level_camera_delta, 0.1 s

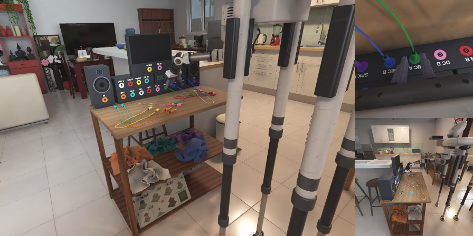R -74 334 1413, -36 83 42, -76 0 -65, 26. Base. Camera 1209, -2 39 92, 100 5 0

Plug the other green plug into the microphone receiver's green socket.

R515487479499483499500 B500500500
